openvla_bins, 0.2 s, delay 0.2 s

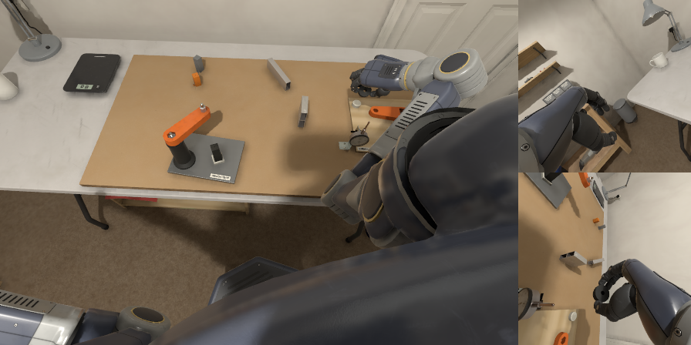R 290 -224 667, 14 -4 99, -88 -45 11, 28, tips 15 25 124, 24 69 126, 6 69 125, -10 42 59, -22 41 54. L -632 122 472, -45 18 87, 76 59 27, 40, tips 15 -19 125, 24 -74 125, 6 -74 126, -10 -40 66, -21 -39 59. Base. Head -27 63. Camera 708, 0 -45 -89

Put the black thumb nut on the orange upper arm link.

95 116 117 130 119 116 33 129 131 128 127 127 128 128 127 128 128 129 127 128 129 126 128 128 128 128 128 128 108 128 128 128 128 128 128 128 128 128 128 128 128 128 128 128 128 128 128 128 128
